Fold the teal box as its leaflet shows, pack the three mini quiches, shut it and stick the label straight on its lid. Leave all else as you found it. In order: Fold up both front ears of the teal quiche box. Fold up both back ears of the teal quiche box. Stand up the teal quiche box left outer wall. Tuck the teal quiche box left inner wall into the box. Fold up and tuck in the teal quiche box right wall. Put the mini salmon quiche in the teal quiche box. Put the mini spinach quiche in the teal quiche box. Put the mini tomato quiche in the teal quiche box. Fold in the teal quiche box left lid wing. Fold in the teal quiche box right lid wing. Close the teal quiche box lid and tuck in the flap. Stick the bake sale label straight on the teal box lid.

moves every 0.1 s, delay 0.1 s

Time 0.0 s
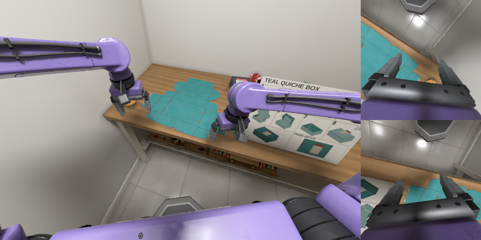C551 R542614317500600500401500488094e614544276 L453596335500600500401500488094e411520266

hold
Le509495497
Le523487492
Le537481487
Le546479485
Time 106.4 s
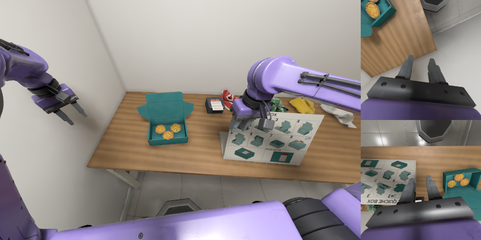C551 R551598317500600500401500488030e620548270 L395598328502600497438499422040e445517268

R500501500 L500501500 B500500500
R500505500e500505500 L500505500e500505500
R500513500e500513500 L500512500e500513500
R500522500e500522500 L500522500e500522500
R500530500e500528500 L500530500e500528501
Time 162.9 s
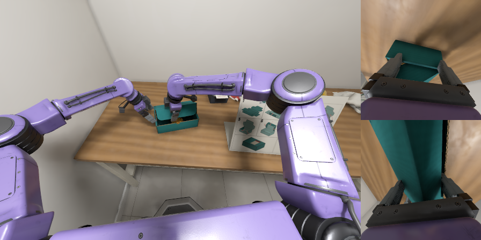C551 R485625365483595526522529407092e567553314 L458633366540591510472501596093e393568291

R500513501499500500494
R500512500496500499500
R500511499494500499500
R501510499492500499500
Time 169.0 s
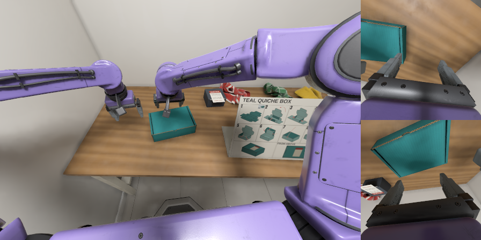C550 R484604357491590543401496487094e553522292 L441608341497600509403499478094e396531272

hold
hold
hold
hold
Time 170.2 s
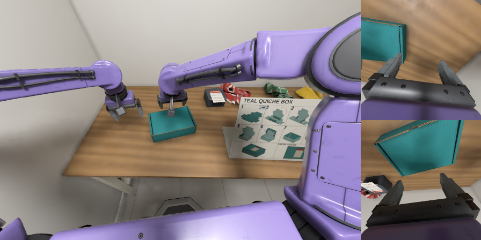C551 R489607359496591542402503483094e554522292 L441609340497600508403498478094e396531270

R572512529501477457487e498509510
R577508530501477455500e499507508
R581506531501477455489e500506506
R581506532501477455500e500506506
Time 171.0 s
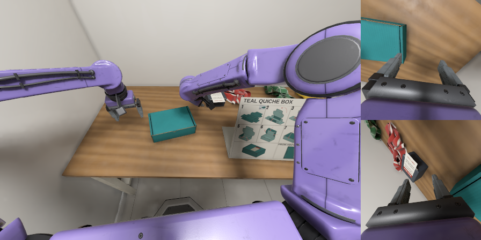C551 R534614378547569555457573446057e554528297 L440609340497600508403498478094e396531270

R539525518501481465500e481521515
R524520512501487476500
hold
hold
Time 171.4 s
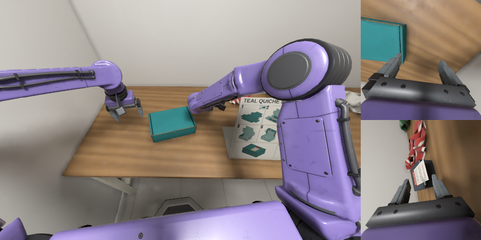C551 R548621384558547567500582442057e549533301 L440609340497600508403498478094e396531269

hold
hold
R501500500
R503501502 L501500501500502500486
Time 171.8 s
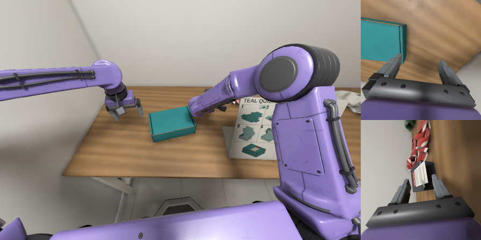C551 R549622384558544569506582443057e548534302 L441608340497600508403498478094e396531270

R511507511 L504498504499514498500
R520513521500499500500 L509498509499528496482
R525517527 L515501515498539494500
R524518527 L519507521498545494486e496527524
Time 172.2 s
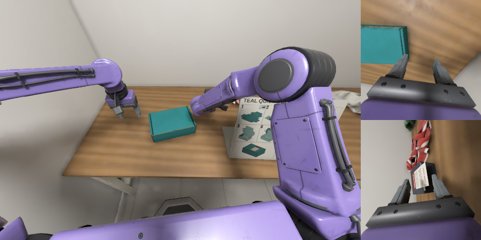C551 R552625388558544569506582443057e549536304 L442608342500600508400501494065e395533271

R518513520 L523513526498547494500e502531530
R511508513 L525516528499547493485e508533534
L526518528499547493500e514534535
R502501502500500500460 L526518528499547493486e518534535
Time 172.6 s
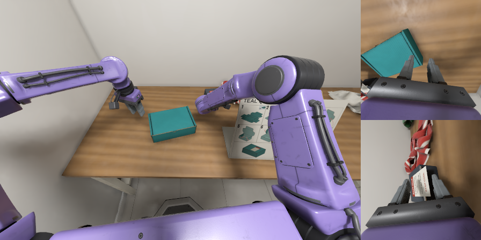C551 R558629394557544569506582443057e551541307 L449612349509600503409507541036e395541279

R501500500500500500460 L526517527499548493500e522534534
R500500500500500500460 L525517526499548493487e526533532
R500500500500500500479 L522515522498548493500e528533529
R500500502 L518513519498545493500
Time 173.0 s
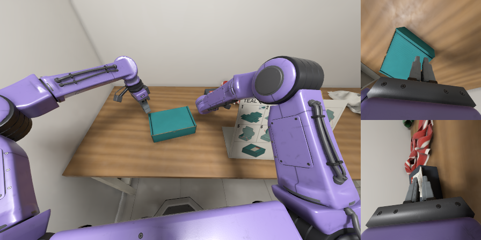C551 R558629394557544569506582443002e552541308 L457617358516599494442514580009e402552290

R500499502 L512510513499533495500
R500492504 L507506508
R500481507e508492496
R499469510e510488493
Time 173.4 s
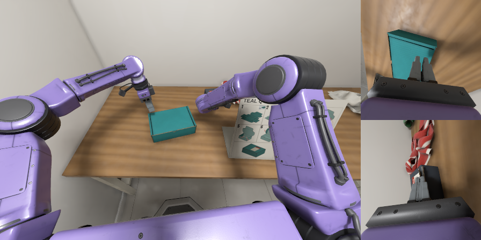C551 R558627395557544569506582443000e552541307 L460620361518598487473518595009e409559296

R499459511 L500499500500501500500
R499455510
R499453509
R500457506 L500500500
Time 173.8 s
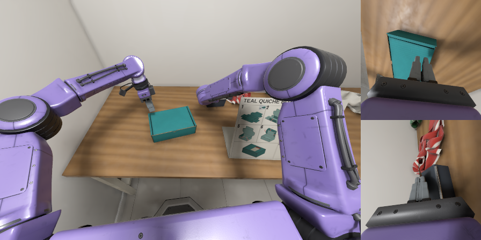C551 R558615398557544569506582443000e555536304 L460620362518597487474518595009e409559296

R500469503
R500482501
hold
hold
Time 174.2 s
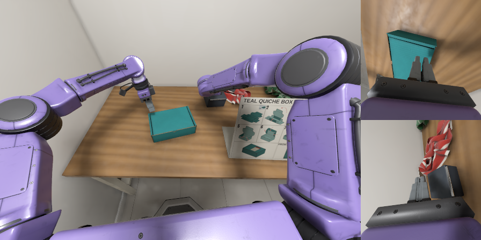C551 R558606399557544569506582443000e556532301 L460620362518597487474518595009e409559296

hold
hold
Re506502502
Re517506505
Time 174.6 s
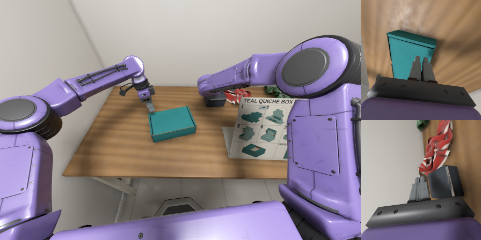C551 R557606399557544569506582443000e556532301 L460620362518597487474518595009e409559296

Re530512508
R500501500e538517510
Re541522511
Re540524510
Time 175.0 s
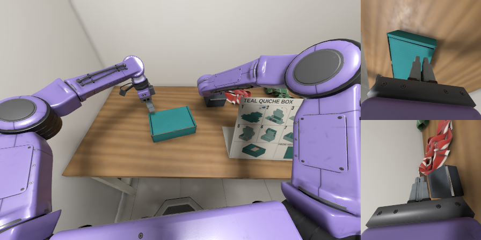C551 R557606399557544569506582443000e563534303 L460620362518597487474518595009e409559296

R501499501
Re519513504
hold
hold
